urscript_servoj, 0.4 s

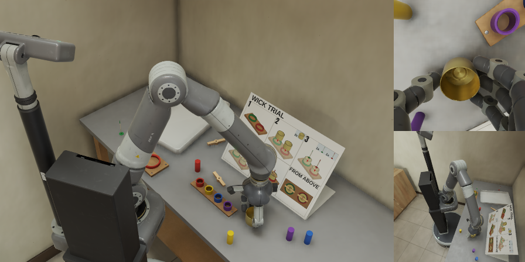R joints 40 19 -26 123 1 47 -110, 252 -389 43, 0 0 -100, 92 38 0, 55, tips 0 -40 176, 30 28 178, 0 39 178, -30 28 178. Torso joints 657. Base. Camera -742 -513 1339, 70 24 -68, 33 -94 1
servoj([0.7001, 0.3373, -0.4595, 2.1497, 0.0139, 0.8140, -1.9164])
rq_move(163)
set_thumb([0.000, -0.040, 0.176])
set_index([0.030, 0.028, 0.178])
set_middle([0.000, 0.039, 0.178])
set_ring([-0.030, 0.028, 0.178])
set_torso([0.657])
set_base([0.000, 0.000, 0.0000])

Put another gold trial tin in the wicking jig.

rq_move(192)
set_thumb([0.000, -0.030, 0.174])
set_middle([0.000, 0.030, 0.177])
set_ring([-0.030, 0.030, 0.177])
set_base([0.000, 0.000, 0.0002])
